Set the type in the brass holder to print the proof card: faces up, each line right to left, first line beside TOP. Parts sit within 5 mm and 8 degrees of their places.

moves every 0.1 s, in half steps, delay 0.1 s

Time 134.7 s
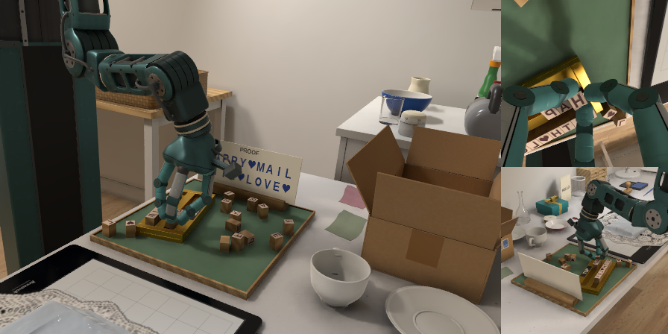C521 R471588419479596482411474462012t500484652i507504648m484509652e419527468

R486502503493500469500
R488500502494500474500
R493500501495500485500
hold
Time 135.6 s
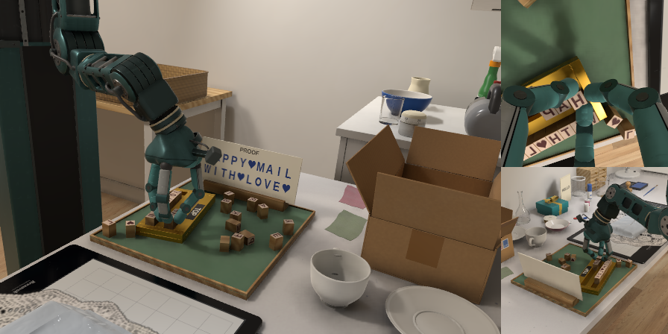C521 R469588419497597477408489463012t500484652i507504648m484509652e411528476

Ri501501500m499500500
R500500500500502500500t500499500i502501500m498501500
Rt500499500i503502501m498501500
Rt500498499i502501500m498501500
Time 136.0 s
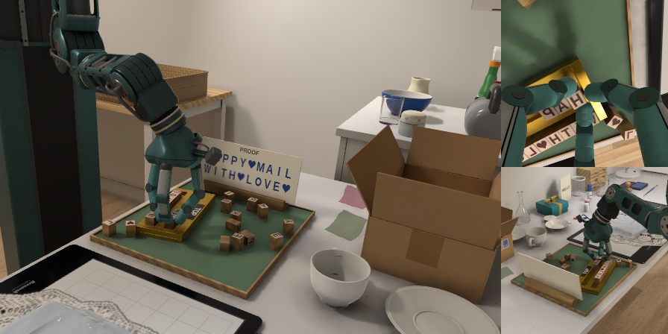C521 R469588419497597477408489464015t500482653i509505648m483510652e411528476

Rm497502500
hold
hold
Rm497502501
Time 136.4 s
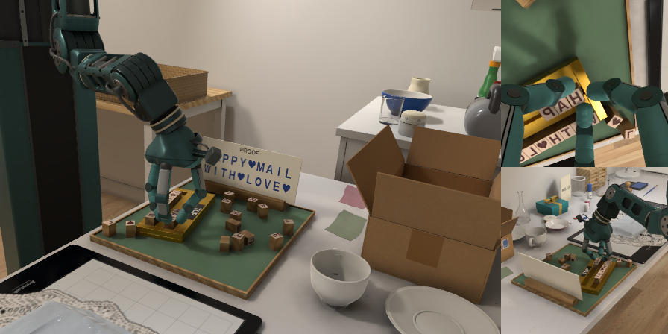C521 R469588419497597477408489464018t500480652i510506648m482510652e411528476

Rm496502501
R500496500
R500488500i502501500m495503501
R500478500
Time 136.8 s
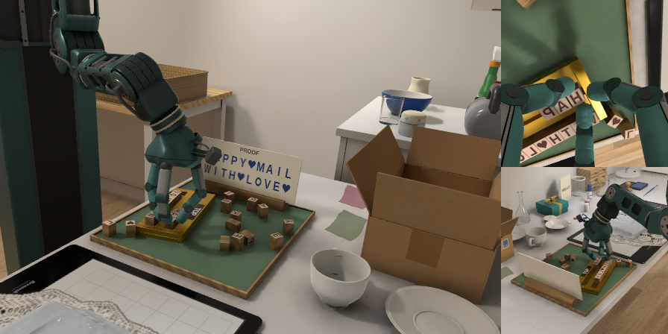C521 R469588420497597477408489464020t500480652i510506648m481511652e411528476

R503472499500496500500t500499501i503502502m500500501
R516482498498474504500i505503503m503499500
R534494497497448507500t500499500i505503503
R547500496495428511500i505503502
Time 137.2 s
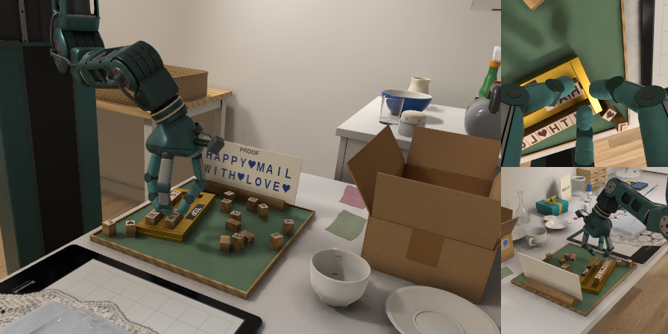C521 R471584419498597476413487452024t500479653i514508650m480512653e414528473

R554500496494418515500
R554500496491414516500i502501501
R554500496491414516500
R554500496491416518500
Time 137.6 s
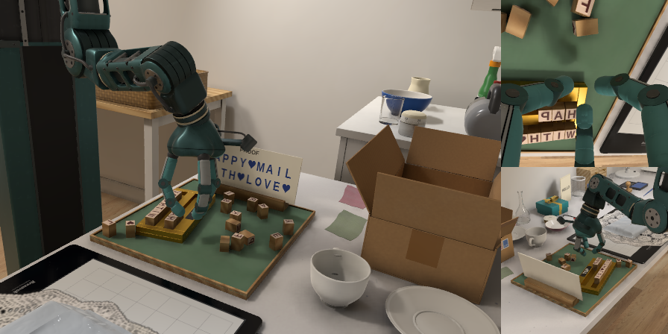C521 R482584418504596471458475413027t500479652i518511652m481511653e426526463

R554498496488418519500
R554498496485418520500
R555500497485416520500
R556500495485416522500
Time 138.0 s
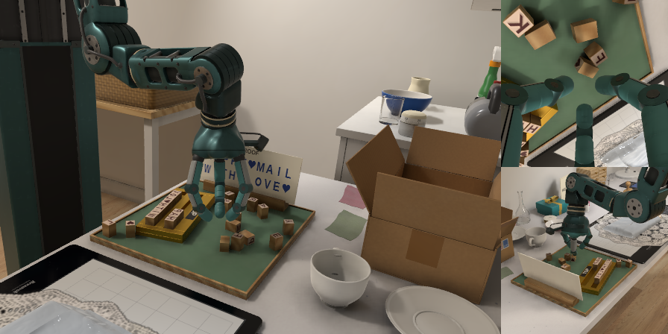C521 R494584417510594466520465409027t500479652i519511652m481511652e439521457

R554500496484418524500
R554500496482420523500
R555500497481420525500
R555500497479420526500
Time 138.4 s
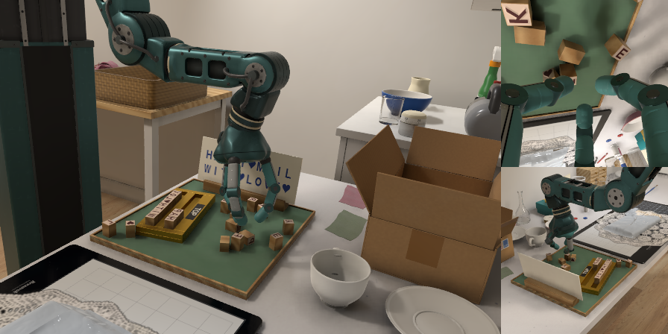C521 R506584416516591462573464443027t500479652i519511652m481511652e453515456

R553500498479422526500
R542504498482436523500
R531508498485454515500
R516508498493476508500
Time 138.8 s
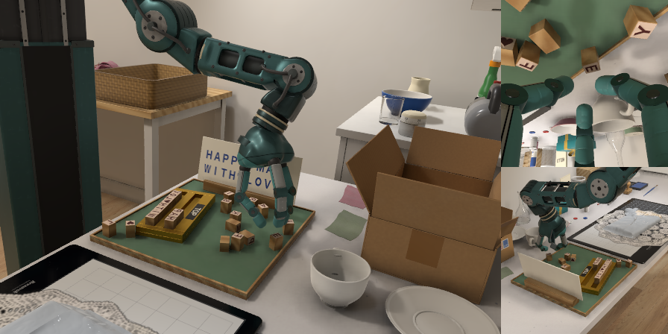C521 R516584415520589459596475492027t500479652i519511652m481511652e462509458

hold
hold
hold
R500512500
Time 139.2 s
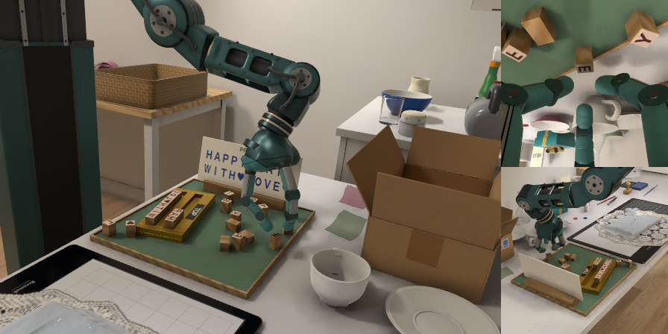C521 R518585415521589458597477500027t500479652i519511652m481511652e463508458

R500524500
R500528500
R500524500t500502500i498499500m502499500
R500514500t500504500i496498500m504497500
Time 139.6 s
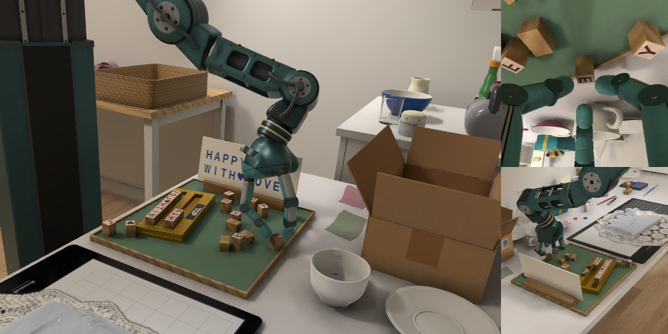C521 R518590415521588458597477499027t500479652i518511652m481511652e467505457

R500506500t500504500i496498500
R500502500t500504500i496498500m505497500
R499500502t500501499i498499499m502499499
R499494502t500504498i494496497m505497497
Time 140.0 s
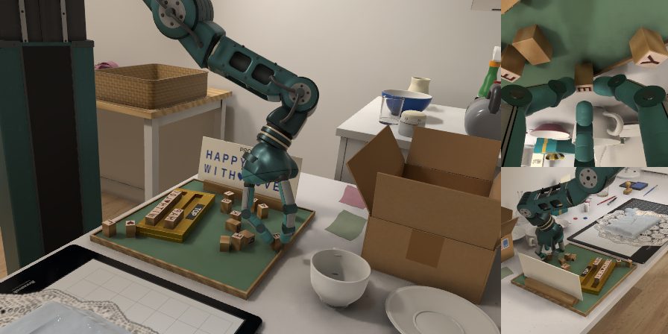C521 R518591415521588458597476499019t500482653i516509653m486508653e467504457

R497482501499498502500t500506497i491495495m506496496
R491460507501486507500i492495496
R478448517505472513500t500507497
R461460532510452523500
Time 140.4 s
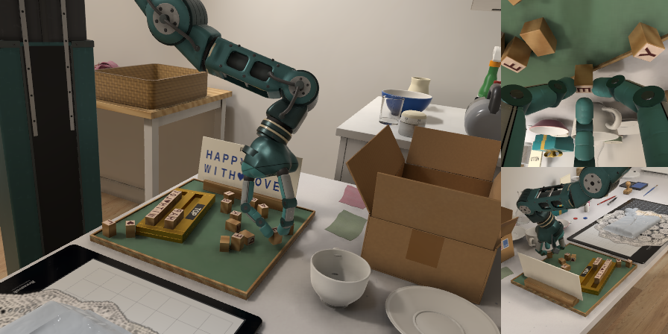C521 R516585416521590461598480506013t500482652i515508652m491505649e460511460

R450482542515436532500
R444496546518426531500
R444498546519424527500
R444500546521422524500
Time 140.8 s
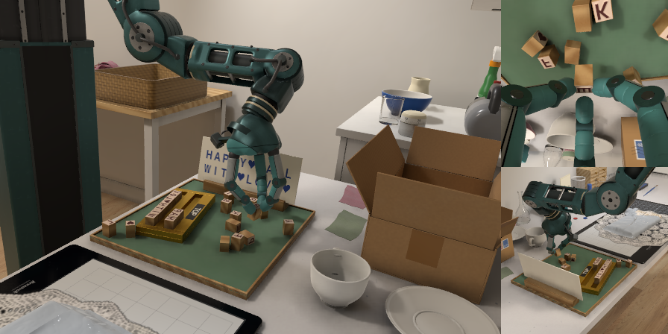C521 R506582426516597480587496549013t500482652i515509652m492505649e447519465

R445500544520422519500
R442502546523420514500
R444500546524420510500
R444500546526420504500
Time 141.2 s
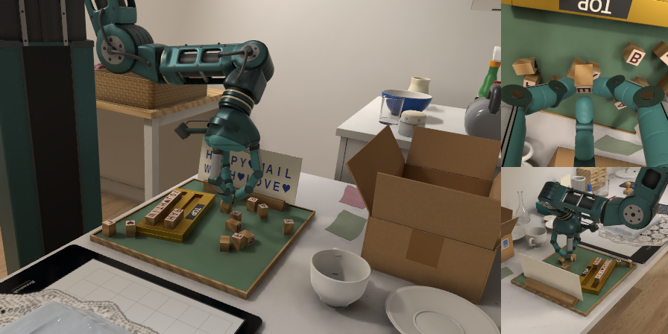C521 R493582436508600503546493589013t500482652i515509652m492505649e432525469

R444502546528422501500
R444502546530422495500
R444500546532424491500
R445500544531424487500
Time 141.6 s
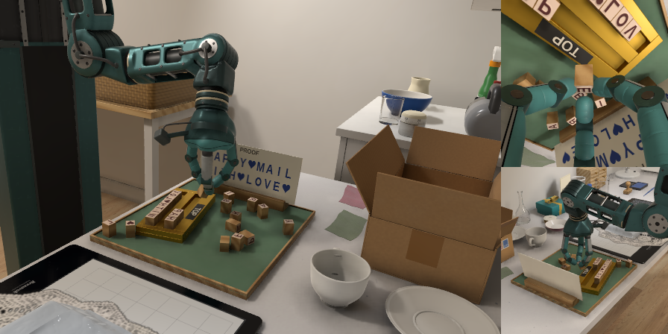C521 R482582447500596527490473596013t500482652i515509652m492505649e417527473

R446502543533428483500
R454502537528440484500
R467500528521456485500
R483500515513476490500
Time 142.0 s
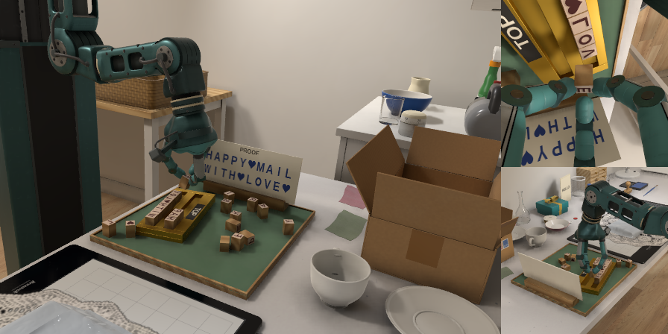C521 R471582456494589545444459572013t500482652i515509652m492505649e408528477

R494500504
hold
hold
R498514495502498501500
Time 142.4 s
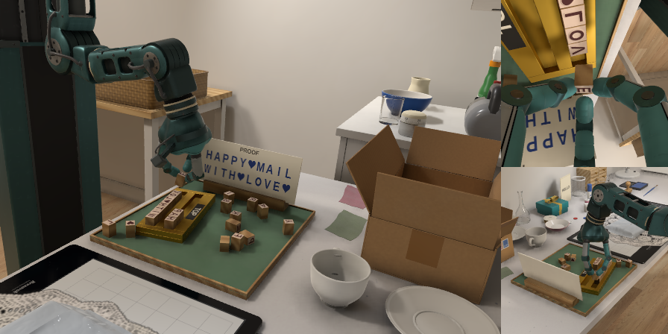C521 R470581457493587548438458567013t500482652i515509652m492505649e408527478

R497528490502496501500
R497528490
R498520495
R502512496
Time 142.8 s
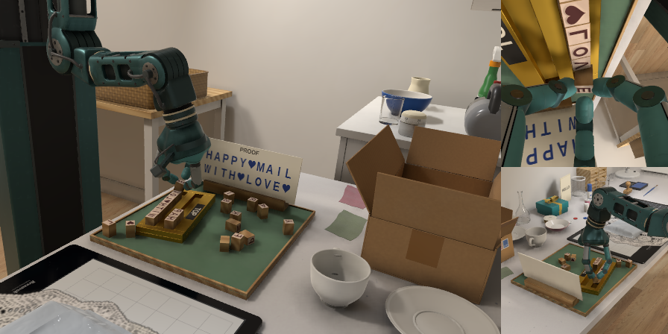C521 R469586456492587549437457565013t500482652i515509652m492505649e409528477

R504506500
R504502500498500499500
R503502499498500495500i493495497
R496504500496500483500i493495497
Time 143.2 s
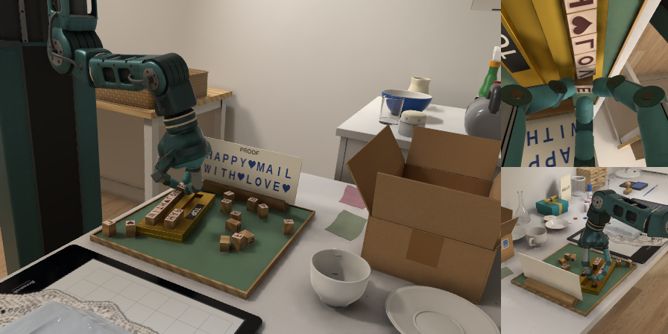C521 R470588455492587548437458566013t500482652i515509652m492505649e409528477

R490506503494500472500i493495497
R488508502491500468500t500506498i494495497
R488508502494500474500t500505498i495495497m499501501
R494506500495500485500t500503499i497497498m496502502
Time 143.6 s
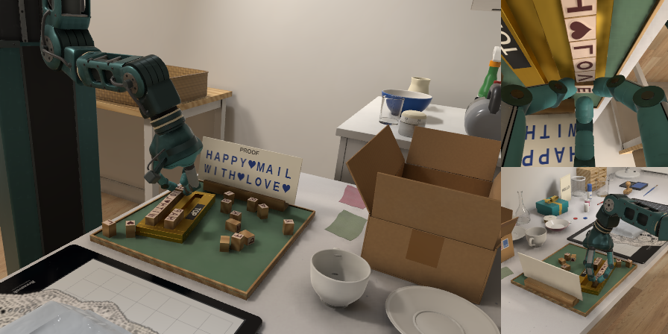C521 R468589456509589544431474567013t500482652i515509652m492505649e400526485

Ri498497499
Ri497497498
Ri497496499
Ri497497499m501500500
